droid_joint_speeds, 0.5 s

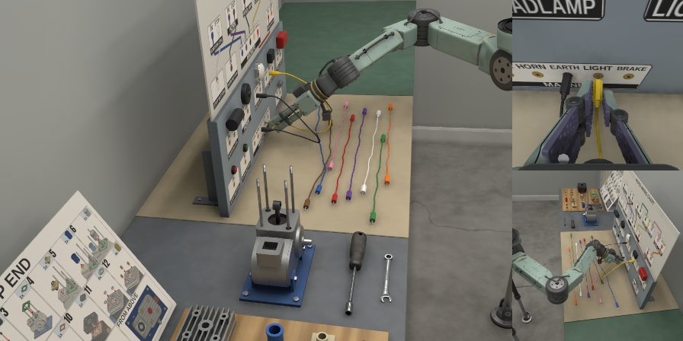R joints 55 93 -94 115 43 -64 73, 859 24 58, 77 1 -64, 2 -100 0, 12. Torso joints 610. Base. Camera 513 1501 812, 24 -82 -52, -97 -23 -8

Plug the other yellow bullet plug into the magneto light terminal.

[-0.04, 0.01, -0.02, -0.09, 0.02, 0.05, -0.02, 1.00, 0.001, 0.000, 0.000, 0.000]
